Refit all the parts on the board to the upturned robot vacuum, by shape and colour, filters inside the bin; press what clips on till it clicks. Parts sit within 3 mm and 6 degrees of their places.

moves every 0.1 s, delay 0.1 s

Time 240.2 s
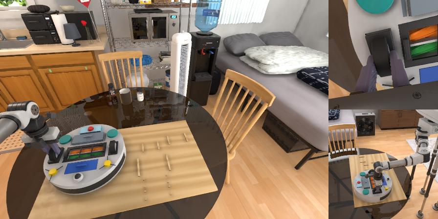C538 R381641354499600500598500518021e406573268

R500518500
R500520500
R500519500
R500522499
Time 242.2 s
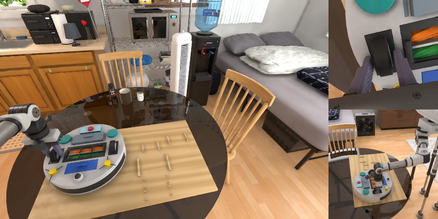C538 R381644354500600501598500518033e405574267

R500489500
R501477500
R508463498
R516457495
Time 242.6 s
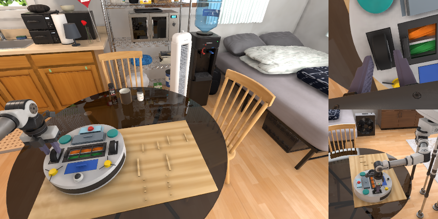C538 R382635354500600501598500518033e406570266

R527455492
R535458489500500500527
R540460488
R542463488
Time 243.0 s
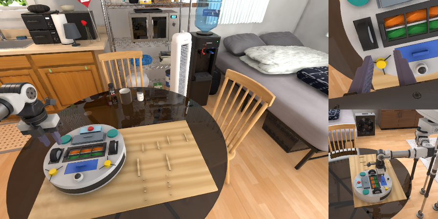C538 R395618350499600501598501518037e407558260

R540467489
R536473490
R528483492499500499500
R520492494e499502497
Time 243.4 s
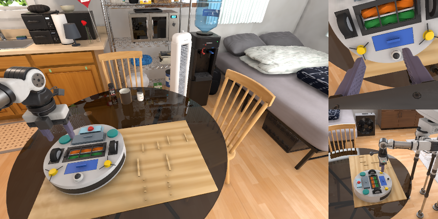C538 R410606346499600501598501518060e409550255

R511498497e497508499
hold
hold
hold
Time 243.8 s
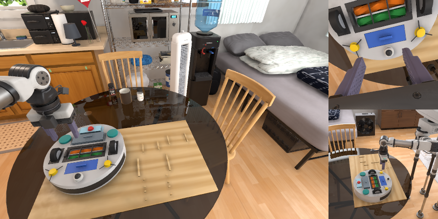C538 R413606345500600501598500518060e409552255

hold
hold
hold
hold
